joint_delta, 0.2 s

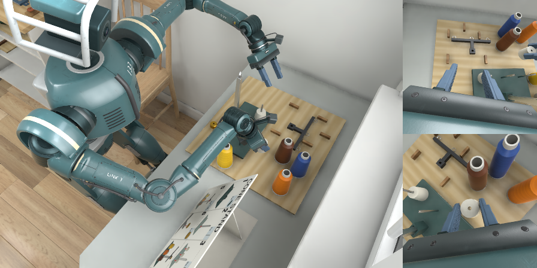R joints 69 -3 -68 76 -132 76 28, 532 153 864, 39 37 -84, 69 -72 0, 38. L joints 54 89 -53 111 -88 49 -2, 488 394 925, 62 -26 -74, -39 -92 1, 52. Torso joints 301. Base. Camera 600 -490 1770, -24 53 -81, 91 41 -1

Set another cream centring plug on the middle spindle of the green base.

R518486512480597477330498
